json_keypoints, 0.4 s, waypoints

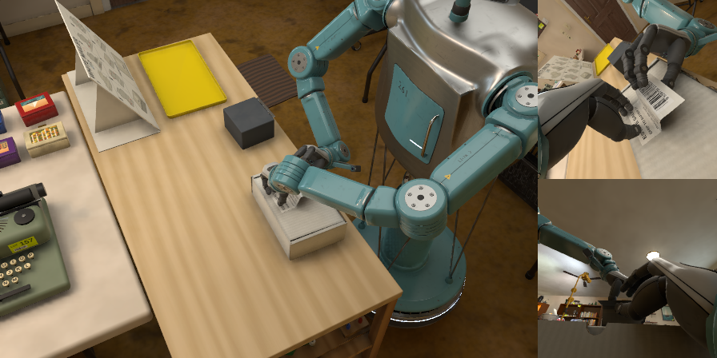R 434 -20 881, 77 64 -4, 28 -28 92, 22, tips 14 26 124, 21 63 125, 4 64 125. L 502 -22 848, 0 0 -100, 1 100 0, 30, tips 15 -24 124, 21 -69 125, 4 -69 125. Base. Camera 877 734 1899, -28 -59 -76, -90 43 -1
{"right": {"points": [342.3, -96.7, 885.1, 428.6, -14.1, 861.2, 440.3, -25.9, 900.0], "thumb": [14.0, 26.2, 123.8], "index": [21.4, 63.1, 125.2], "middle": [4.1, 63.7, 125.1]}, "left": {"points": [502.0, -21.3, 968.3, 502.6, 3.2, 848.2, 502.2, -46.6, 848.4], "thumb": [15.0, -24.2, 124.2], "index": [21.2, -69.3, 125.1], "middle": [3.8, -68.8, 125.0]}, "base": [0.0, 0.0, 0.000]}

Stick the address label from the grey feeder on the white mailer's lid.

{"right": {"points": [300.5, -105.8, 888.6, 386.1, -23.0, 863.6, 397.5, -33.4, 900.8], "thumb": [16.6, 28.4, 124.5], "index": [21.6, 62.9, 125.3], "middle": [4.1, 63.6, 125.1]}, "left": {"points": [502.2, -20.2, 964.3, 502.3, 5.2, 844.3, 502.0, -45.9, 844.3], "thumb": [15.1, -23.6, 124.4], "index": [21.2, -69.2, 125.1], "middle": [4.8, -69.9, 126.1]}}
